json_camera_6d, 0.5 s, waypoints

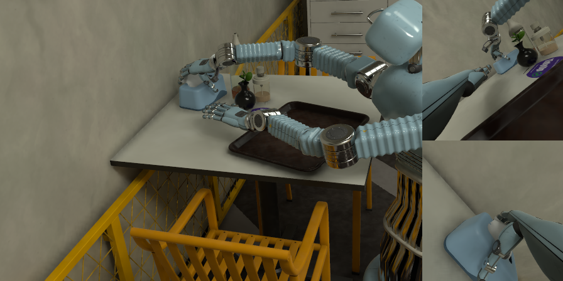R -45 -217 2135, 22 66 72, -84 -25 48, 108, tips 16 16 124, 27 178 116, 6 182 122, -14 179 114, -37 171 86. L 79 -33 1865, -1 69 72, 65 55 -52, 54, tips 57 -140 61, 29 -204 87, 5 -218 92, -20 -206 88, -44 -175 77. Camera 871, -12 -88 -47
{"right": {"position": [-0.045, -0.217, 2.135], "rotation": [-0.492, 0.711, -0.502, -0.843, -0.245, 0.478], "gripper": 0.108, "thumb": [0.016, 0.016, 0.124], "index": [0.027, 0.178, 0.116], "middle": [0.006, 0.182, 0.122], "ring": [-0.014, 0.179, 0.114], "little": [-0.037, 0.171, 0.086]}, "left": {"position": [0.079, -0.033, 1.865], "rotation": [0.760, -0.463, 0.457, 0.650, 0.553, -0.521], "gripper": 0.054, "thumb": [0.057, -0.140, 0.061], "index": [0.029, -0.204, 0.087], "middle": [0.005, -0.218, 0.092], "ring": [-0.020, -0.206, 0.088], "little": [-0.044, -0.175, 0.077]}}

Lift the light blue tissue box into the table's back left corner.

{"right": {"position": [-0.043, -0.209, 2.141], "rotation": [-0.492, 0.711, -0.503, -0.843, -0.245, 0.479], "gripper": 0.108, "thumb": [0.016, 0.014, 0.123], "index": [0.027, 0.178, 0.115], "middle": [0.006, 0.182, 0.122], "ring": [-0.014, 0.178, 0.114], "little": [-0.038, 0.170, 0.086]}, "left": {"position": [0.066, -0.005, 1.887], "rotation": [0.758, -0.432, 0.489, 0.650, 0.569, -0.505], "gripper": 0.054, "thumb": [0.057, -0.141, 0.061], "index": [0.029, -0.204, 0.087], "middle": [0.005, -0.218, 0.092], "ring": [-0.020, -0.206, 0.087], "little": [-0.044, -0.175, 0.077]}}
